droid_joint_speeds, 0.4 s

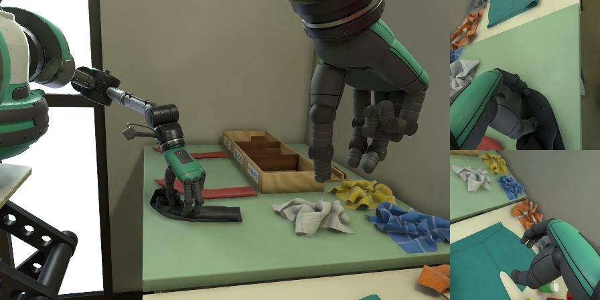R joints -4 103 23 101 112 -61 -12, 503 -380 279, -1 1 -100, 89 45 0, 49, tips 15 15 125, 23 79 126, 6 79 126, -10 40 66, -22 39 59. L joints 60 62 -74 127 60 -54 10, 391 105 21, -5 7 -100, -57 82 9, 44, tips 15 -19 124, 24 -75 125, 6 -81 125, -10 -40 66, -21 -39 60. Torso joints 219. Base. Camera 312 -685 377, 22 94 -26, 98 -21 4

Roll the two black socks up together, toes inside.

[0.01, 0.00, 0.00, 0.00, 0.00, 0.00, 0.00, 0.49, 0.000, 0.000, 0.000, 0.000, 0.000, 0.000, 0.000, 0.000, 0.000, 0.000, 0.000, 0.000, 0.000, 0.000, 0.000, -0.03, 0.07, 0.00, 0.04, 0.01, 0.08, -0.05, 0.43, 0.002, 0.010, 0.000, 0.000, -0.008, 0.000, 0.002, -0.005, 0.000, 0.000, 0.000, 0.000, 0.000, 0.000, 0.000, 0.000, 0.000, 0.000, 0.000]
